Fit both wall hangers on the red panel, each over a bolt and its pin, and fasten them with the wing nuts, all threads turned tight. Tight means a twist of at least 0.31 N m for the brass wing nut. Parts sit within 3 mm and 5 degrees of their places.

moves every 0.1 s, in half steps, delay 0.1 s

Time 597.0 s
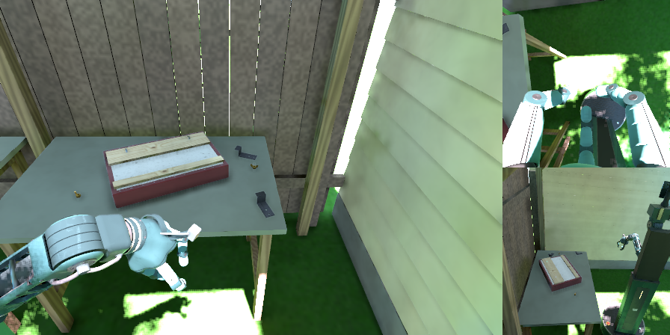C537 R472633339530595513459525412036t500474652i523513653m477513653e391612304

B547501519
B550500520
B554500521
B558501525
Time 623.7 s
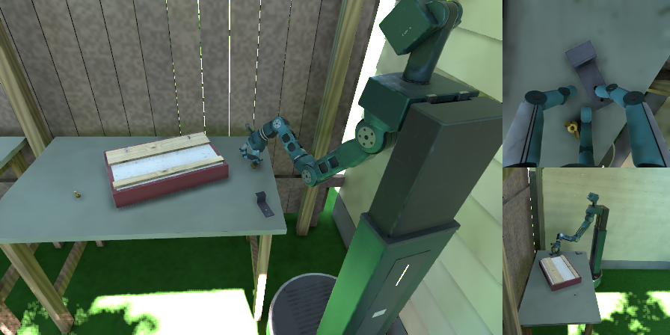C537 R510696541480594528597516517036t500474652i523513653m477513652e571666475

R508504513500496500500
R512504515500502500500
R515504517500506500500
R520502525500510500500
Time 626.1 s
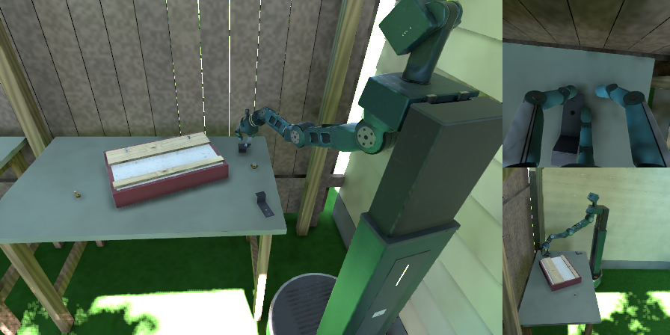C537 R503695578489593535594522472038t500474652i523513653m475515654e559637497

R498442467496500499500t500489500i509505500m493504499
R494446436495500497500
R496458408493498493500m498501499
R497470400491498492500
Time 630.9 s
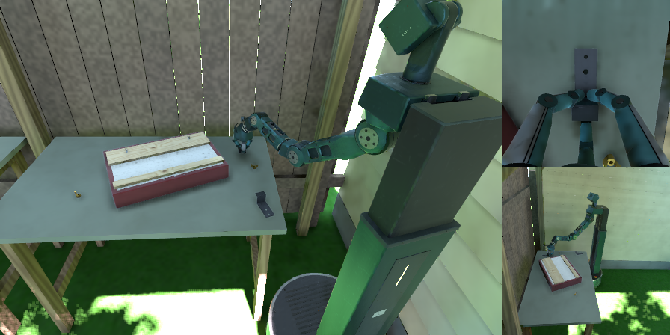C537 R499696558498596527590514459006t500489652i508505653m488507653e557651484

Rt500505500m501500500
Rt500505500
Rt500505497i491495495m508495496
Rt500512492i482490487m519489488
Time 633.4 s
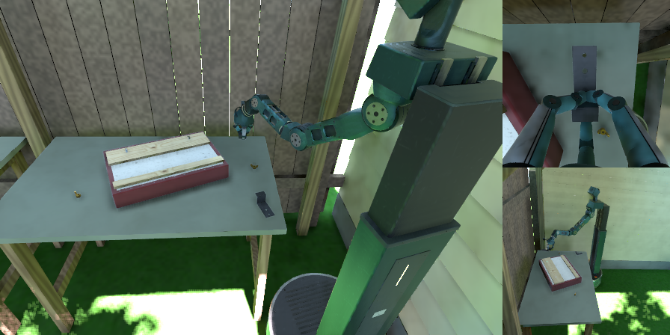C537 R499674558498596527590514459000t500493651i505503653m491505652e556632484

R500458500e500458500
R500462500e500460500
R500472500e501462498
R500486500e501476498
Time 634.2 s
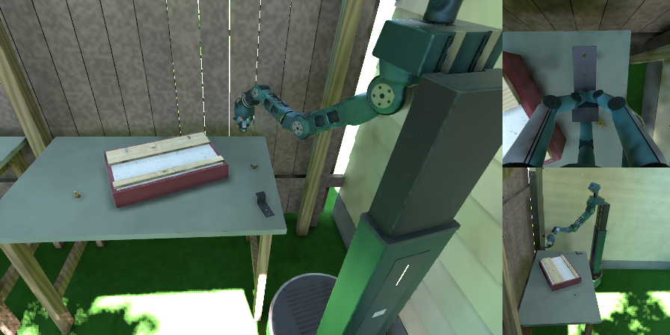C537 R499665558498596527590514459000t500493651i505503653m491505652e557620484

R501496498
R504490491502494501500
R507484478502488504500
R511478464501484506500
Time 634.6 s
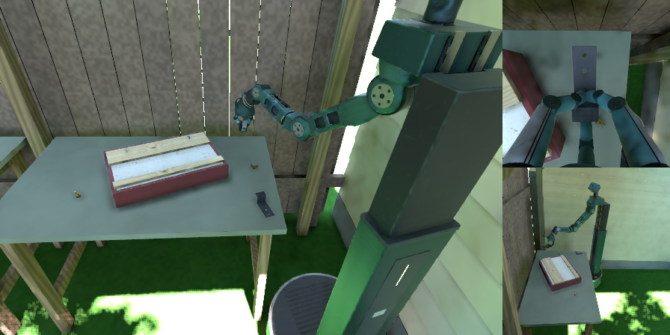C537 R499664557496596528591515462000t500493651i505503653m491505652e557621483

R515474452500478507500
R520466437503470507500
R527462419504462505500
R530464407503456502500
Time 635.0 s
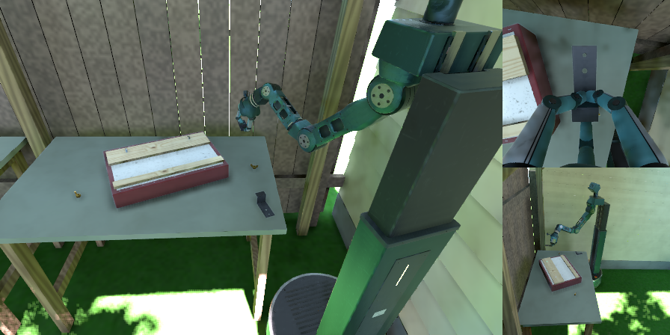C537 R503657543485595528597520483000t500493651i505503653m491505652e565632475

R531468403504454498500
R530474400504452493500
R528480399503452492500
R527490405501456491500
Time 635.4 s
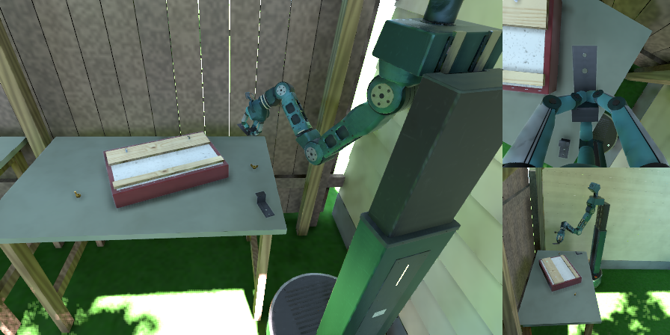C537 R508651525479594526597518514000t500493651i505503653m491505652e570637469

R524498416500460493500
R520502434500470493500
R513504456499480494500
R505502477498488496500
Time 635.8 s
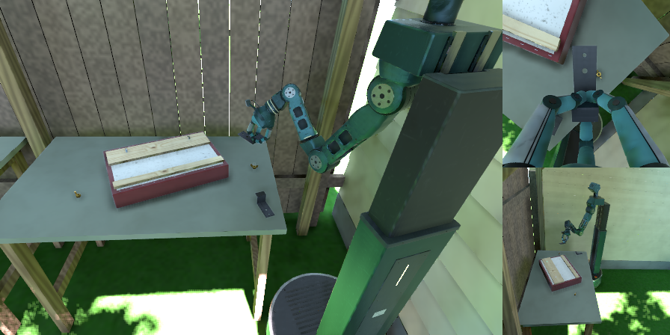C537 R513651508477595521591513539000t500493651i505503653m491505652e573641463

R503502492
hold
R500500500
hold
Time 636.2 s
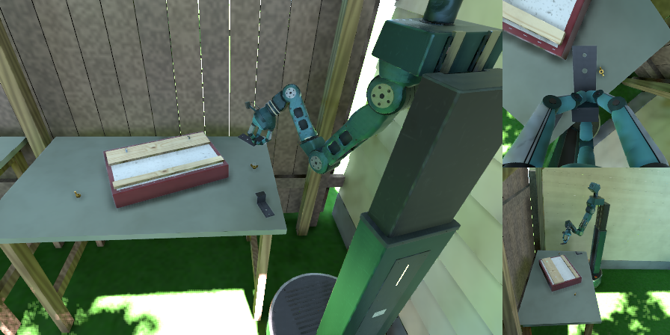C537 R514651507478595520590512541000t500493651i505503653m491505652e573641463

hold
B500500499
B498500496
B494500491
B490500485
B487500479
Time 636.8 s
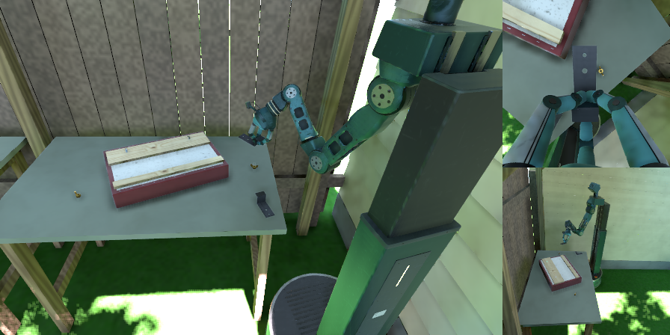C537 R515652507478596520591512539000t500493651i505503653m491505652e575641461

B484500474
R503498499 B480501468
B477501463
B474501459
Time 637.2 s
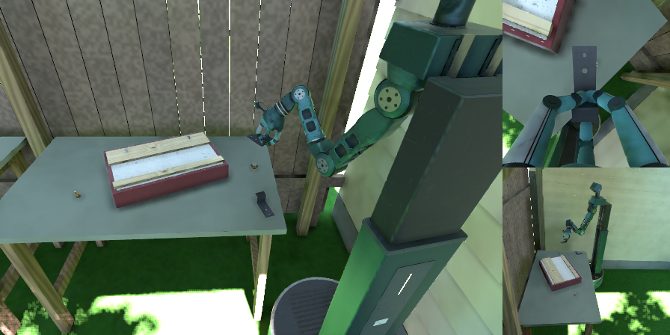C537 R526651507480595522594512532000t500493651i505503653m491505652e582641456

B471501455
B468502449
B465502444
B463502442
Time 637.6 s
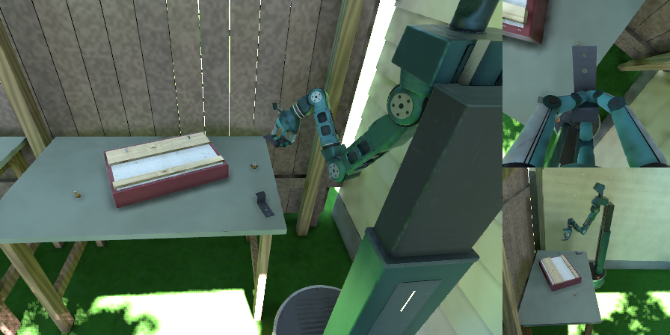C537 R541651505483595524597512520000t500493651i505503653m491505652e589641449

B460502438
B458503433
R500500500 B456503429
B454503427
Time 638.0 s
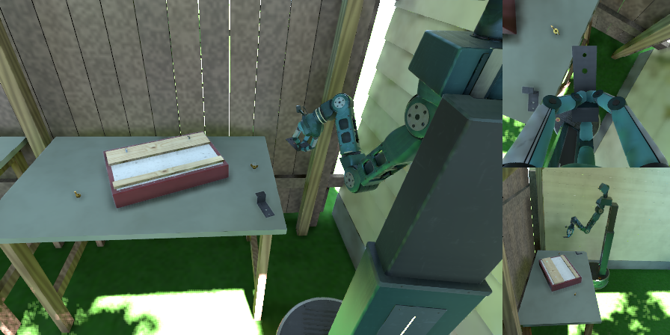C537 R566651498488595527599513499000t500493651i505503653m491505652e603641430

R500498498 B452504425
R500498498 B450504421
B448504419
B447504418
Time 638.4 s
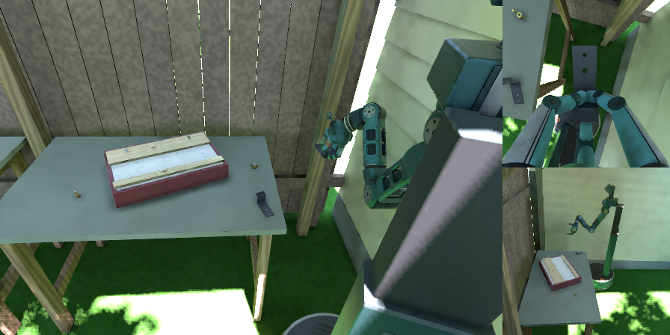C537 R591651484495595529596513477000t500493651i505503653m491505652e611641409

B447505416
B446505414
B445505415
B445505415
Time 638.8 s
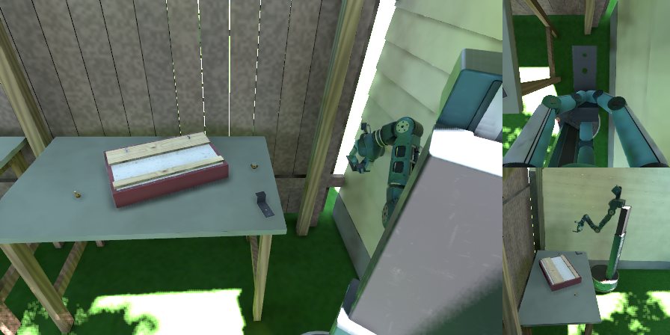C537 R611651465501595530589513456000t500493651i505503653m491505652e614641391

B445505414
B445505413
B445505414
B446505415
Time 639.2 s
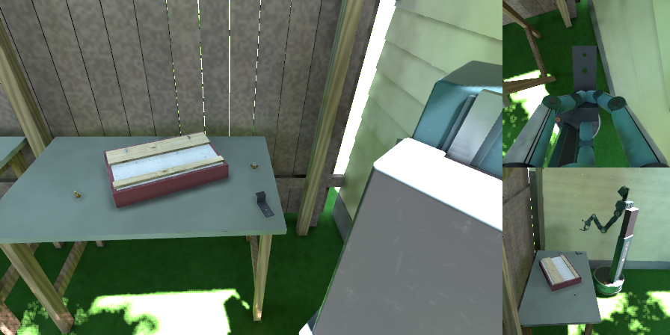C537 R629651438509595528574513434000t500493651i505503653m491505652e613641366

B446505416
B447505417
B448505419
B450505422
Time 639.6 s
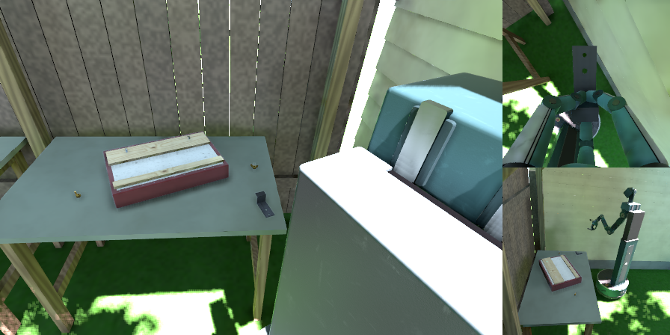C537 R639651408516595525555513418000t500493651i505503653m491505652e605641342

B452504425
B454504429
B455504432
B457504435
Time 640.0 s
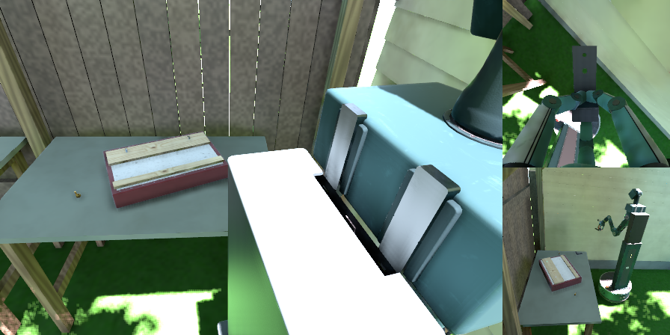C537 R641651379521595521534513407000t500493651i505503653m491505652e593641323

B460503441
R499500502 B462503446
B465502449
R501500503 B468502453
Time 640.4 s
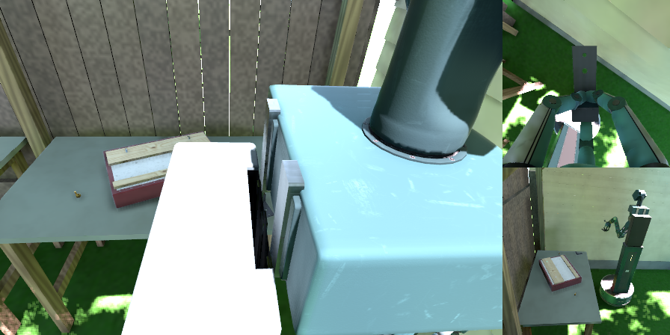C537 R638651355525595516515513402000t500493651i505503653m491505652e580641310

B471502458
B473502462
B476501468
R500500502 B479501474
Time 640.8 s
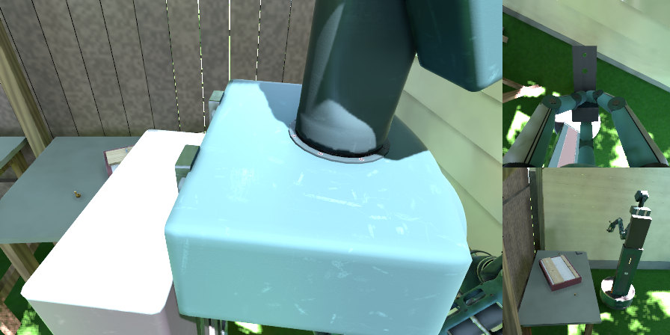C537 R633651338527595512500513401000t500493651i505503653m491505652e568641301

B483501478
B486501482
R502500502 B490501486
B493500490
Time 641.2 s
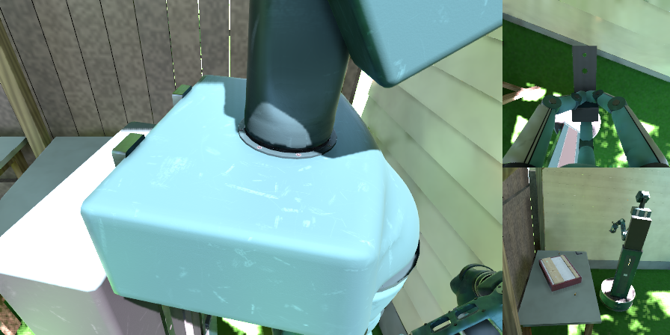C537 R627651329528595510492512401000t500493651i505503653m491505652e560641298

B497500494
B497500497
B493500498
B486500498
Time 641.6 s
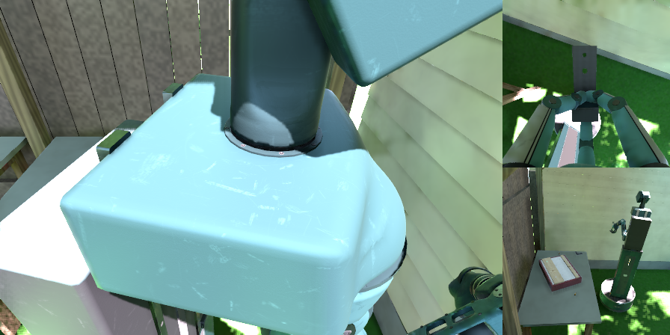C537 R626651328528595510491512401000t500493651i505503653m491505652e558641298

B479500500
B471500503
R494496500 B463500506
B456500506
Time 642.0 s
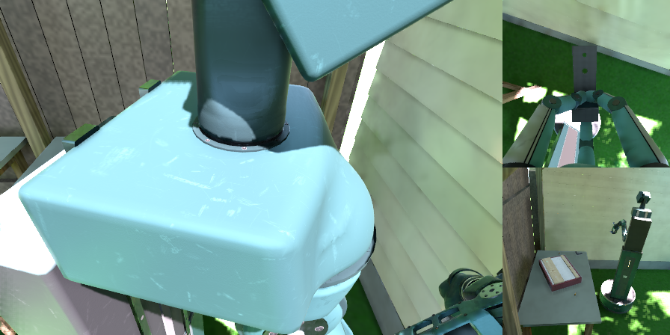C537 R617651328528596509490513401000t500493651i505503653m491505652e547641299

B451499506
B446499506
B441499505
B436499503
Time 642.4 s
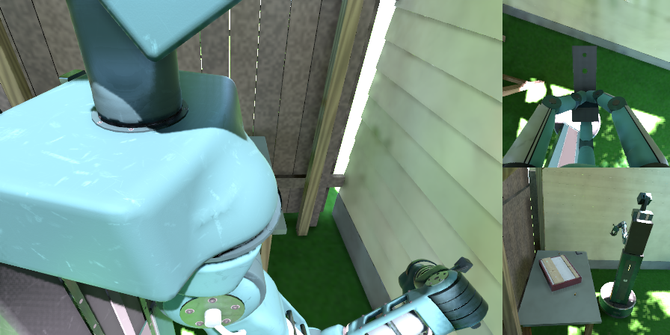C537 R599651332528595509490512401000t500493651i505503653m491505652e531641303

B433499503
B430499502
B428499501
B427499500
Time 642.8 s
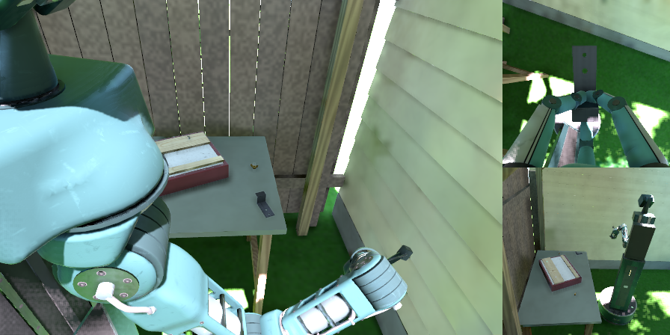C537 R567651339528595509490512401000t500493651i505503653m491505652e496641310

B426499499
B426499499
B428499498
B430499497
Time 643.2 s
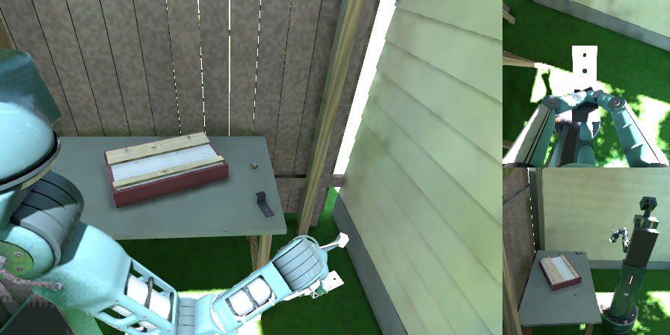C537 R536651346528595509490512401000t500493651i505503653m491505652e465641317

B434499497
B437499497
B441499497
B446499497
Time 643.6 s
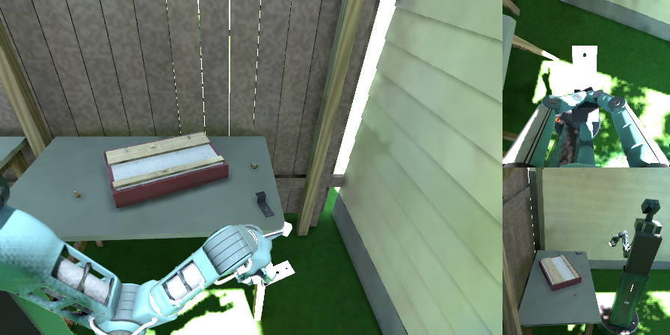C537 R509651351528595509490512401000t500493651i505503653m491505652e438641322

B451500497
B457500497
B464500498
B471500500
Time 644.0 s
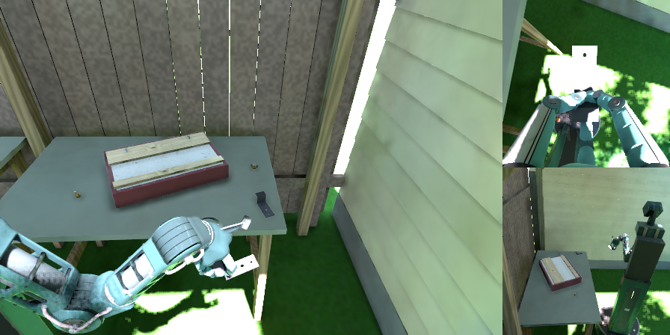C537 R491651354529595509489512401000t500493651i505503653m491505652e424641325

B479500499
B486500500
B493500500
B498500504
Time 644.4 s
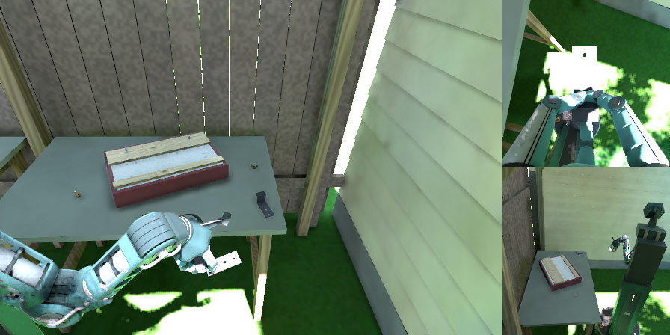C537 R481651356529595509489512401000t500493651i505503653m491505652e413641327

B499499512
B497499524
B494499534
R496498504 B492499542
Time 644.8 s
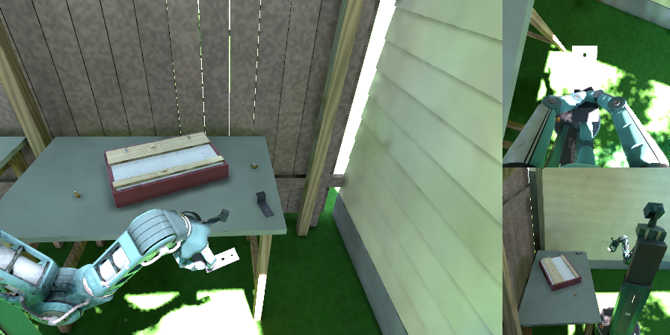C537 R481652360528595510492513401000t500493651i505503653m491505652e413641329

R496498504 B491499549
B490499556
R500500500 B489499563
B488499570
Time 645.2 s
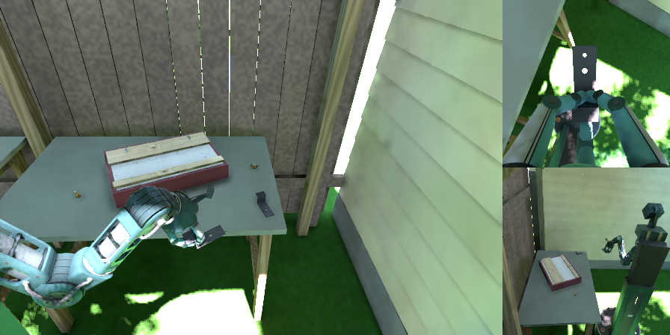C537 R468651381526595514509512401000t500493651i505503653m491505652e406641341

R498498501 B487499575
B486499578
B486498580
B486498582
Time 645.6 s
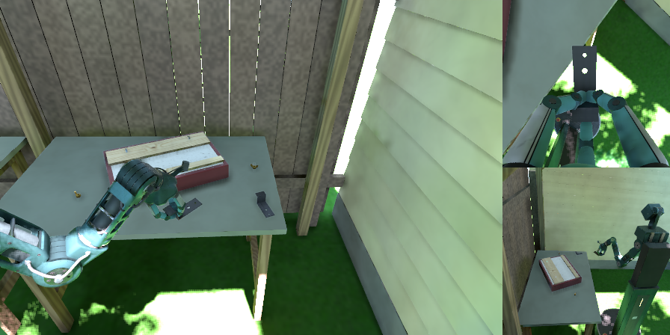C537 R447651406522595520531512406000t500493651i505503653m491505652e396641353

B486498582
B486498580
B486498577
B487498574
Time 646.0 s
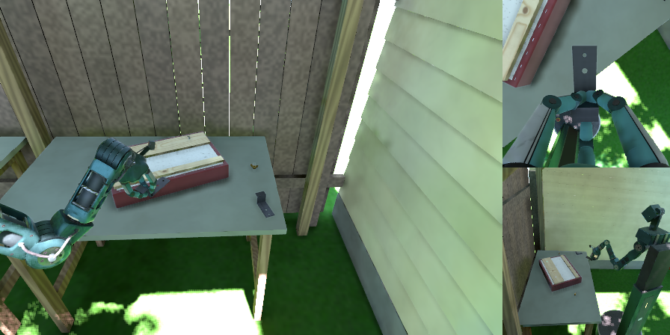C537 R419651427517595525553512416000t500493651i505503653m491505652e382641363

B488499569
B489499564
B490499558
B492499551
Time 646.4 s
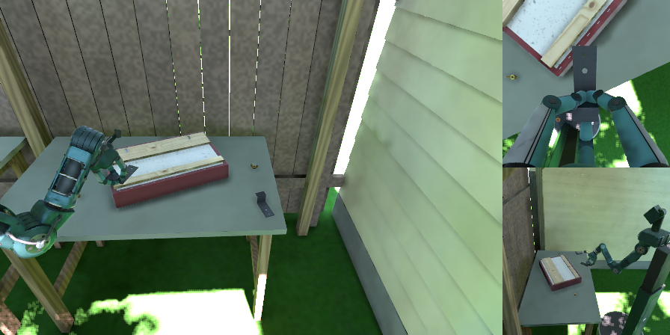C537 R392651438512595527569512428000t500493651i505503653m491505652e369641368

R502500499 B493499541
B495499533
B497499523
B498499513
